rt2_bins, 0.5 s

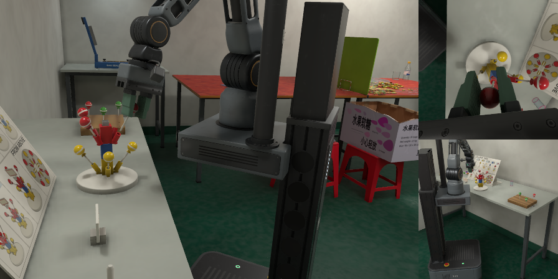R 201 369 203, 8 24 -97, 43 87 25, 25. Base. Camera -281 1031 394, 38 -88 -30, -91 -41 5

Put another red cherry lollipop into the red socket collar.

0 130 127 125 126 125 126 193 128 128 128
